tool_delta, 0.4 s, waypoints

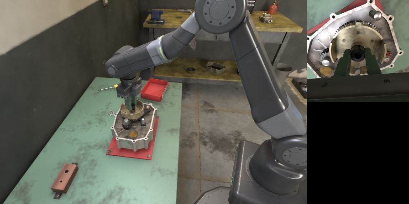R -103 525 616, 0 100 0, 53 0 85, 25. Camera 676, -1 64 77, 100 1 0

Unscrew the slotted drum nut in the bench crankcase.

R500500499500500512510
